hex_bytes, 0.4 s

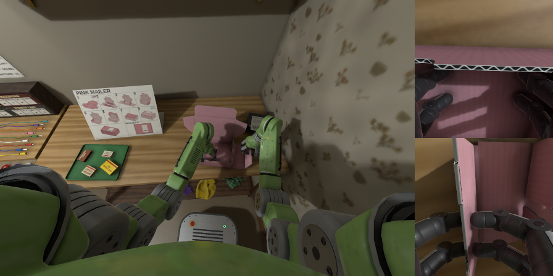R 220 742 387, -21 98 2, -97 -21 12, 0, tips 18 -20 130, 18 -6 126, -18 -6 126, -18 -20 129. L -15 767 370, 0 100 1, -99 0 12, 76, tips 19 46 147, 18 -46 146, -18 -46 146, -18 46 146. Base. Camera 785, 0 84 54, 100 0 0

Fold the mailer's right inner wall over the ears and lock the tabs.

8008656DB8AA80780DFFF7FD8107EF8007F57DE8007FC7DF80080F7EE7FC8008038008008005358008008008008008008008008008008117FE800800800
